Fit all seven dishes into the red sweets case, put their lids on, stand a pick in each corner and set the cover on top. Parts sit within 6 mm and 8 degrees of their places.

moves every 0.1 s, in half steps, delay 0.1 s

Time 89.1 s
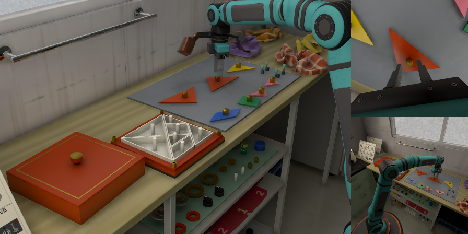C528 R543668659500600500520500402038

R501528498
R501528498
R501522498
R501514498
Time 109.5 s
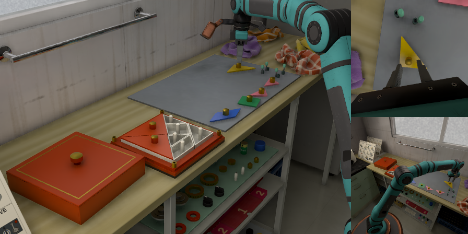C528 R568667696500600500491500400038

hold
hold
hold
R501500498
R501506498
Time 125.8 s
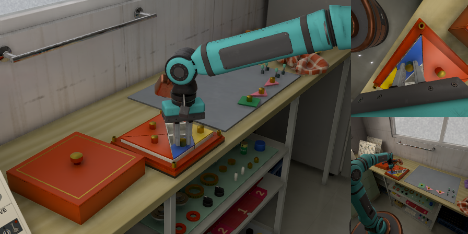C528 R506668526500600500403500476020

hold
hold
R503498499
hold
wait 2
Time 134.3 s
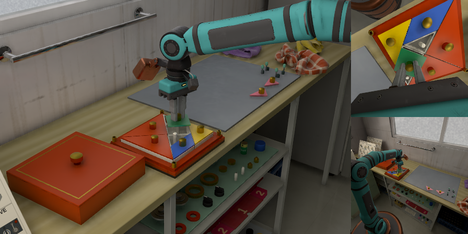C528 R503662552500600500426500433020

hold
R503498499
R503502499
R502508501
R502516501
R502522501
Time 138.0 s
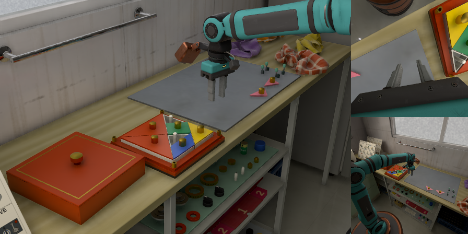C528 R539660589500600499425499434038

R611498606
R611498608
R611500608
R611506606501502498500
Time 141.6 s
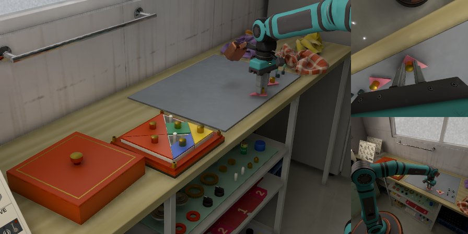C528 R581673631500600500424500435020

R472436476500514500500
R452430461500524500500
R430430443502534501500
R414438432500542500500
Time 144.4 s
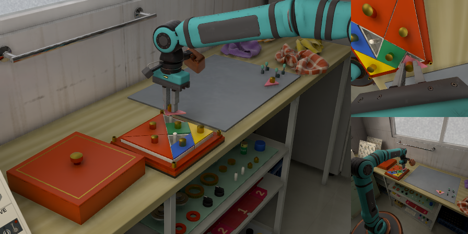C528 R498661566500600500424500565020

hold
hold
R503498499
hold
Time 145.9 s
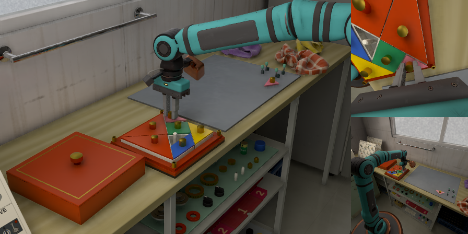C528 R498668566500600500423500564020

hold
hold
hold
R501504498
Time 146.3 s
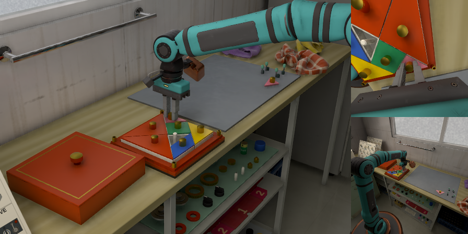C528 R498668566500600500423500564020

R501498498
R501494498
R503492499
R503490499
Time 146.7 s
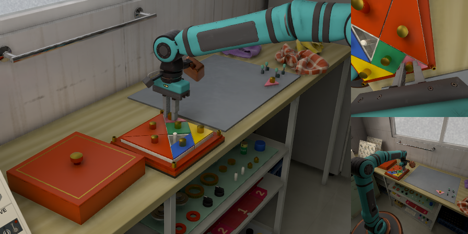C528 R498668566500600500423500564020

hold
hold
hold
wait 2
R500496500496502503500
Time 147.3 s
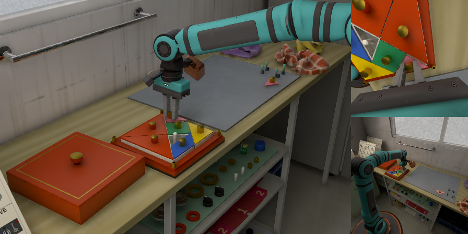C528 R498667566500600500423500564020

R500498500495502504500
R500500500495502504500
R501502498
R501504498
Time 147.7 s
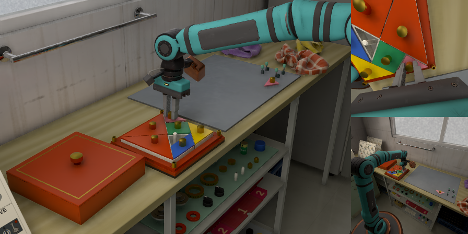C528 R498667566498600498424500565020

R501506498
R501506498
R503504499
hold
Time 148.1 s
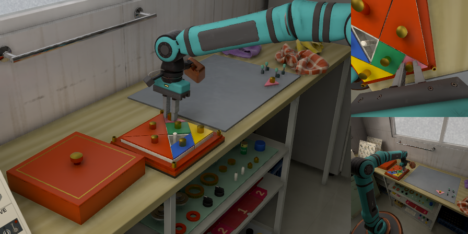C528 R498669566498600497424500565020

hold
R503500499500500500518
hold
hold
hold
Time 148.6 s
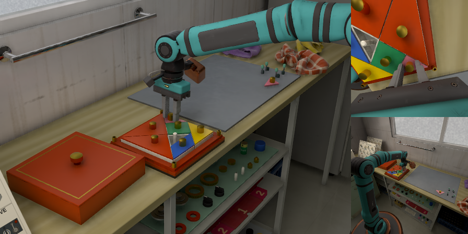C528 R498669566498600497424500565038

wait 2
R500496500
R500490500
R500480500
R503466499
R504456500
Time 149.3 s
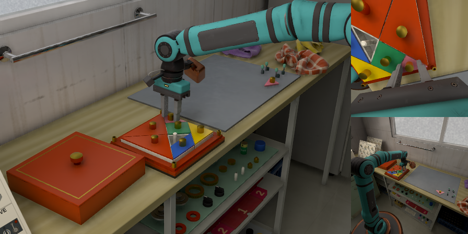C528 R498667566498600497424500565038

R510454507
R522460518
R545472539500502500500
R567482558
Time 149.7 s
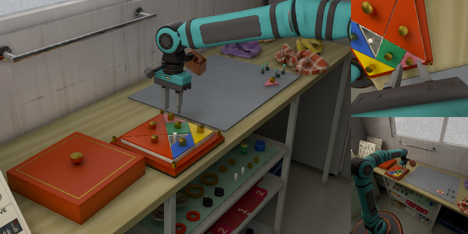C528 R500661568498600497424500565038

R590490579
R602494590500502500500
R612498597501504498500
R613498600
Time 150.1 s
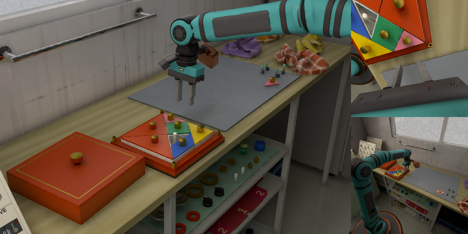C528 R513659580497600497425500566038

R614498601
R614498601503502499500
R616498602503504499500
R616498602
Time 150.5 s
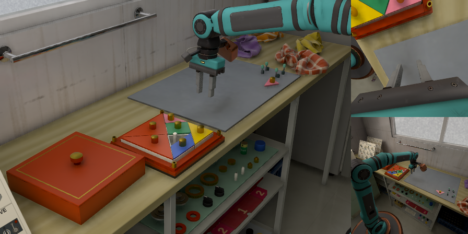C528 R531660597498600497426500567038

R616498602
R615498599502502496500
R615498599
R614498601504504497500
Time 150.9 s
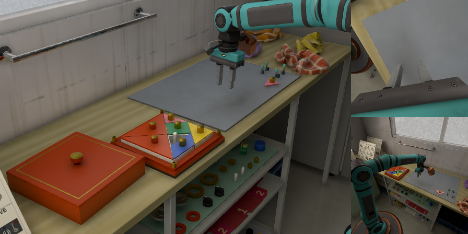C528 R549660613498600498427500568038

R614498601
R614498601
R614498601502504496500
R614500601
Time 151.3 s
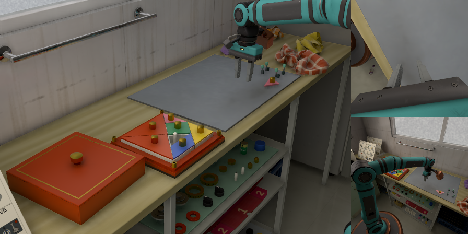C528 R566660630498600499428500569038

R614504601
R613512600503502499500
R605520593503502499500
R592528582
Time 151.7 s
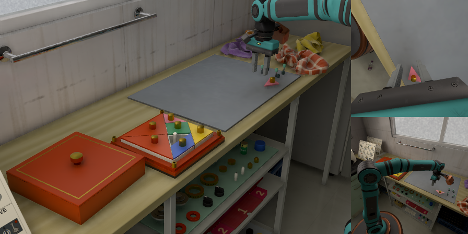C528 R584661646499600499429500570038

R571530562
R548530541501502498500
R527524521
R511516508
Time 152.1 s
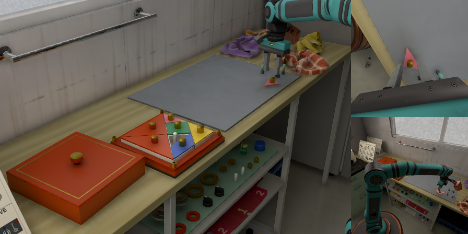C528 R595666656499600499429500571038

R504510502
hold
hold
hold
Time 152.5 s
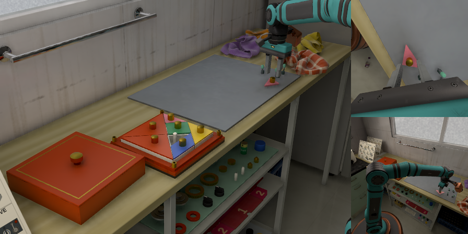C528 R596668657500600499430500571038

R502498496
R502504496
R501512498
R501520498
R501526498
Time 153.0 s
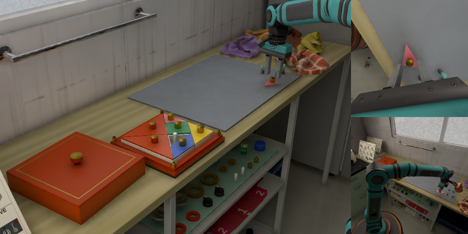C528 R596669657500600499430500571038

R501526498
R499522497
R499514497
R500508496502500501462
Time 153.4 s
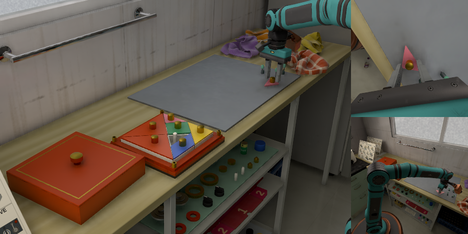C528 R596674657500600499430500571038

hold
hold
R501498498
hold
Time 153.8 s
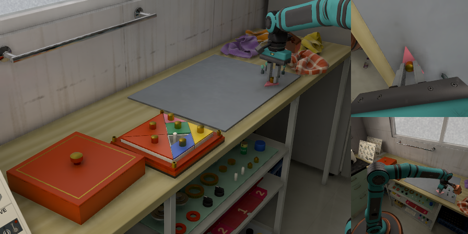C528 R596675657499600500430500571020

hold
R501496498
R501490498
R501480498
R501462498
R499446497
R496434491501496498500
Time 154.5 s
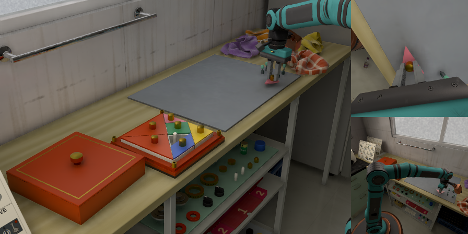C528 R596670657499600500430499571020

R488430485501490498500
R477430470500480500500
R464438456500470500500
R456452443500460500500
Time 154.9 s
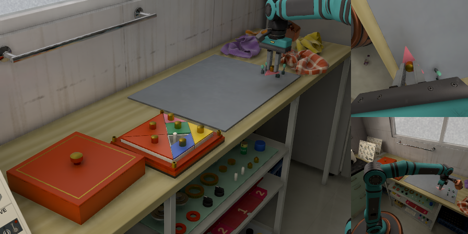C528 R593660653500600500424500564020

R449468435500454500500
R445482428500452500500
R442490425499450502500
R442494425499450502500
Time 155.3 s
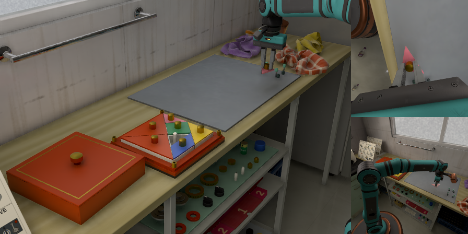C528 R585656643500600500409500542020

R442496426499450502500
R442498426500450500500
R442498426500450500500
R442496425500450500500
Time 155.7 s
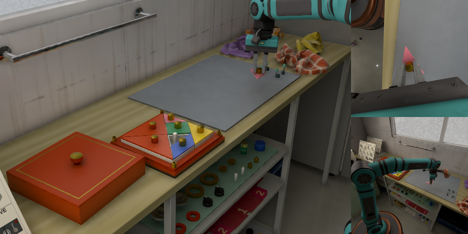C528 R575656631500600500401500515020

R442496426499450502500
R443496427499450502500
R442496426499450502500
R442498426500450500500
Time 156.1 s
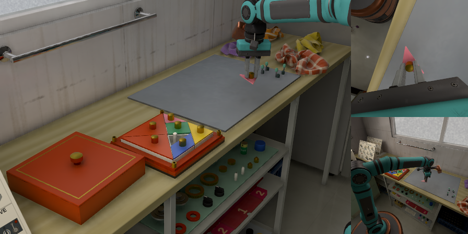C528 R566656620500600500401500487020

R442498425500450500500
R444496426500450500500
R442496426499448502500
R442498426499448502500
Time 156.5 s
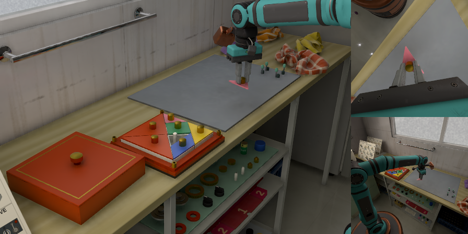C528 R557656608500600500408500460020

R442498426499450502500
R443496427500450500500
R443496427500450500500
R442498426499450502500
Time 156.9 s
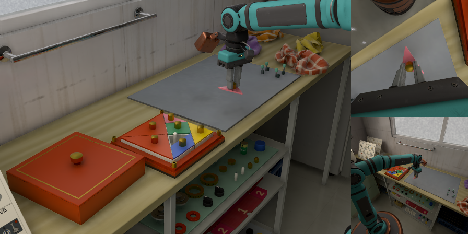C528 R548656597501600500424501435020

R442498425499450502500
R443498427499450502500
R443496427500450500500
R443496427500450500500
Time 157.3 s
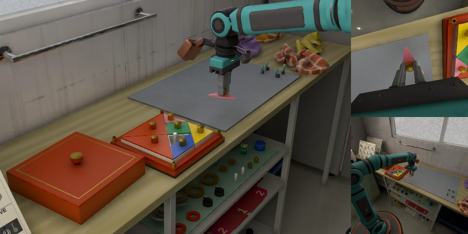C528 R538656585500600500445500417020

R442496426499450502500
R442498426497450501500
R443498427497450501500
R443498427500450500500
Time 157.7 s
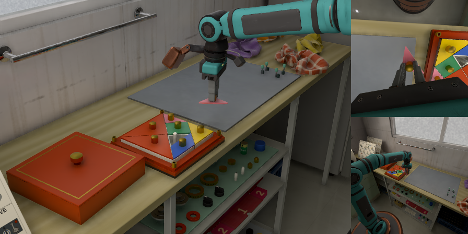C528 R529656573500600500470500405020

R443498427500448500500
R443498427499448502500
R443498427499450502500
R443496427499450502500
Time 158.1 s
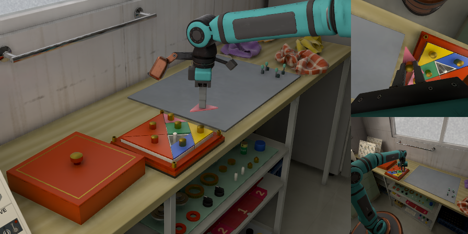C528 R520656562500600500499500400020

R443496427500450500500
R443496427498450499500
R443498427498450499500
R444500430497450501500
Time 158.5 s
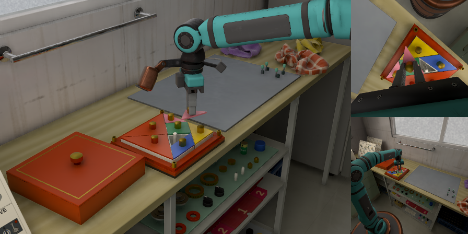C528 R511656550501600500527500404020

R448502432499452502500
R456508443499460502500
R465514455499468502500
R477520470500480500500
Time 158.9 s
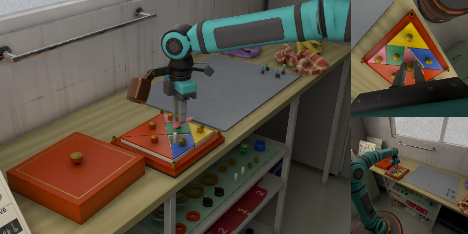C528 R503657540500600500549500413020

R489522483
R496520491500496500500
R501514498
R502510501
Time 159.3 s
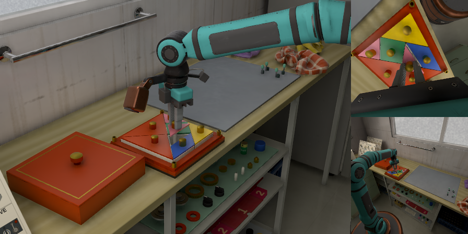C528 R501661538500600500553500415020

hold
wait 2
R503498499
hold
hold
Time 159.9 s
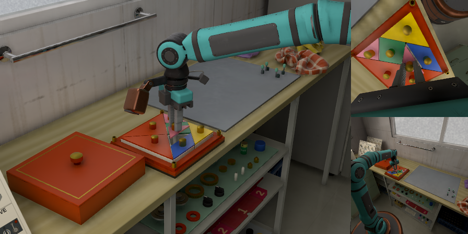C528 R501662538500600500553500415020

hold
R501502498500498500500
R500508500
R502516501
R502522501
R503524499
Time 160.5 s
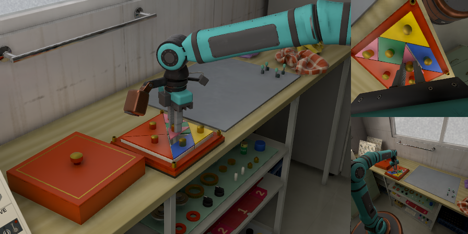C528 R501664538500600500554500416020

R503524499
R503518499
R503514499
hold
